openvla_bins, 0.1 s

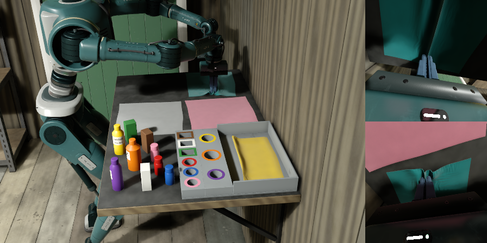R 129 -136 1771, 3 86 51, -100 5 -3, 3. L 124 -232 1935, 4 86 50, -100 6 -3, 3. Base. Camera 1608, -3 -87 -50

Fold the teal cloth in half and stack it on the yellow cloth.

128 123 125 128 128 127 11 128 123 125 128 129 127 12 128 128 128
